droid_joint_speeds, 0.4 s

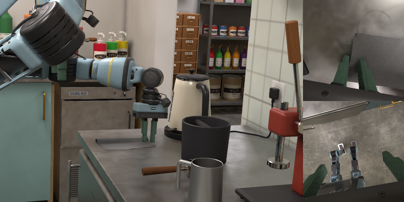R joints 155 44 -82 121 -49 103 -96, 324 -170 288, 0 0 -100, 0 -100 0, 110. L joints 116 7 -93 36 100 -86 -58, 672 118 14, -6 -12 -99, -100 -6 6, 18. Torso joints 395. Camera 143 -1452 486, 31 93 -20, 95 -31 5

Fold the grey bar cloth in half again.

[0.00, 0.00, 0.00, 0.00, 0.00, 0.00, 0.00, 0.00, 0.00, 0.08, 0.00, 0.18, -0.01, 0.01, 0.10, 0.93, 0.000]
